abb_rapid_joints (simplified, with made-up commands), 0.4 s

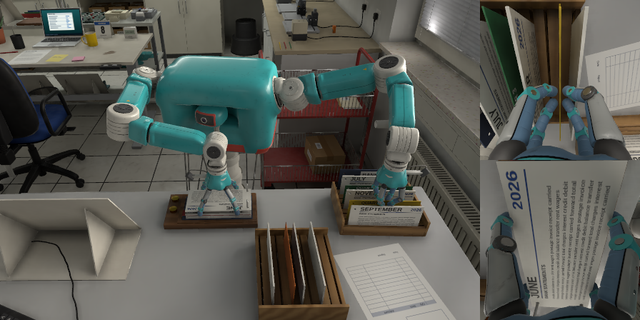R joints 99 13 -85 89 -89 78 130, 377 72 796, 3 1 -100, -83 56 -3, 126, tips 0 -81 118, 82 0 117, 0 81 117, -83 0 116. L joints 55 111 -64 101 -73 73 57, 358 582 858, 1 0 -100, 60 80 0, 15, tips 0 15 123, 14 0 123, 0 -14 123, -14 0 123. Torso joints 322. Base. Camera 1230 325 1583, -80 -17 -57, -19 98 -2
T_ROB_R: MoveAbsJ [99.0,13.3,-84.6,89.5,-89.3,78.0,129.7], v10, fine, tool0;
T_ROB_R: g_MoveTo 126.1;
T_ROB_R: Set_thumb [0.0,-81.3,117.8];
T_ROB_R: Set_index [82.2,0.0,116.8];
T_ROB_R: Set_middle [0.0,81.1,117.4];
T_ROB_R: Set_ring [-83.0,0.0,116.1];
T_ROB_L: MoveAbsJ [54.9,111.0,-64.2,101.0,-72.5,73.3,57.5], v10, fine, tool0;
T_ROB_L: g_MoveTo 15.4;
T_ROB_L: Set_thumb [0.0,14.7,123.2];
T_ROB_L: Set_index [14.2,0.0,122.7];
T_ROB_L: Set_middle [0.0,-14.2,122.9];
T_ROB_L: Set_ring [-14.3,0.0,123.1];
Set_torso [322.2];
Set_base [0.0,0.0,0.0];

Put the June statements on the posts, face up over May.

T_ROB_R: MoveAbsJ [98.5,13.0,-85.0,89.2,-89.8,77.6,129.8], v20, fine, tool0;
T_ROB_R: Set_thumb [0.0,-72.2,122.1];
T_ROB_R: Set_index [69.2,-4.0,122.8];
T_ROB_R: Set_middle [-1.0,70.1,121.8];
T_ROB_R: Set_ring [-69.7,-3.0,122.2];
T_ROB_L: MoveAbsJ [54.9,110.9,-64.2,101.0,-72.6,73.3,57.6], v10, fine, tool0;
T_ROB_L: g_MoveTo 15.5;
T_ROB_L: Set_thumb [0.0,14.7,123.3];
T_ROB_L: Set_index [14.0,0.0,122.8];
T_ROB_L: Set_middle [0.0,-14.0,123.0];
T_ROB_L: Set_ring [-14.6,0.0,123.2];
